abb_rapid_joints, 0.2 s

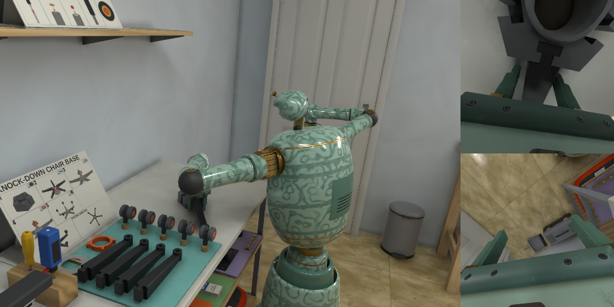R joints 60 113 -36 133 141 -105 60, 328 -428 161, 0 -1 -100, 0 100 -1, 110. L joints 89 82 -85 134 111 -100 -127, 382 336 21, 0 0 -100, -52 -85 0, 56. Torso joints 189. Base. Camera -707 1353 791, 63 -70 -32, -73 -68 7
T_ROB_R: MoveAbsJ [60.4,113.1,-36.4,133.3,141.5,-104.6,60.4], vmax, fine, tool0;
T_ROB_R: g_MoveTo 110.0;
T_ROB_L: MoveAbsJ [88.6,81.8,-84.6,134.3,111.4,-100.5,-127.4], vmax, fine, tool0;
T_ROB_L: g_MoveTo 56.2;
Set_torso [188.8];
Set_base [0.0,0.0,0.0];

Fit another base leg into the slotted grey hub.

T_ROB_R: MoveAbsJ [60.4,113.2,-36.5,133.3,141.5,-104.5,60.4], vmax, fine, tool0;
T_ROB_L: MoveAbsJ [91.2,82.8,-82.7,135.2,116.7,-104.4,-125.5], vmax, fine, tool0;
